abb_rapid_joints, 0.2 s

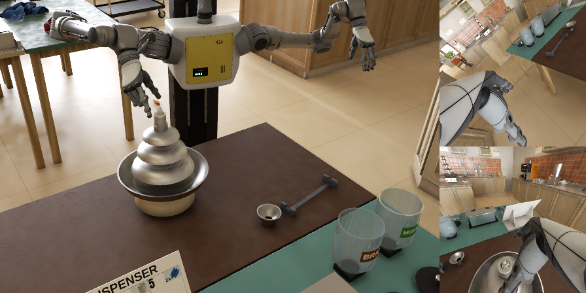R joints 108 94 -93 95 -83 54 -113, 650 -365 377, 26 46 -85, 87 -50 0, 78, tips 8 -16 131, 16 109 135, 7 47 80, -11 43 71. L joints -16 75 58 126 88 -98 20, 386 575 293, 0 0 -100, -100 0 0, 104, tips 9 10 133, 25 -112 135, 7 -113 135, -11 -113 131. Torso joints 580. Base. Camera 1855 -613 1022, -78 30 -55, 35 94 2
T_ROB_R: MoveAbsJ [108.4,94.3,-92.6,95.0,-83.3,53.8,-113.0], vmax, fine, tool0;
T_ROB_R: g_MoveTo 78.0;
T_ROB_R: Set_thumb [8.0,-16.1,130.6];
T_ROB_R: Set_index [16.0,109.0,135.2];
T_ROB_R: Set_middle [6.9,47.3,79.5];
T_ROB_R: Set_ring [-10.9,43.2,71.2];
T_ROB_L: MoveAbsJ [-15.9,74.9,57.9,126.1,88.5,-98.0,20.5], vmax, fine, tool0;
T_ROB_L: g_MoveTo 103.7;
T_ROB_L: Set_thumb [8.8,9.9,133.1];
T_ROB_L: Set_index [24.9,-112.5,134.8];
T_ROB_L: Set_middle [6.5,-112.5,135.3];
T_ROB_L: Set_ring [-11.3,-113.2,131.3];
Set_torso [579.8];
Set_base [0.0,0.0,0.0];

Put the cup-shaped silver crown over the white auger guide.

T_ROB_R: MoveAbsJ [109.1,93.6,-91.6,92.9,-82.1,55.8,-114.6], vmax, fine, tool0;
T_ROB_R: g_MoveTo 72.7;
T_ROB_R: Set_thumb [8.1,-10.3,132.9];
T_ROB_R: Set_index [16.0,111.6,134.3];
T_ROB_R: Set_middle [6.9,47.4,79.8];
T_ROB_R: Set_ring [-10.9,43.3,70.6];
T_ROB_L: MoveAbsJ [-15.9,75.0,57.8,126.0,88.4,-97.9,20.5], vmax, fine, tool0;
Set_base [-0.1,0.0,0.0];
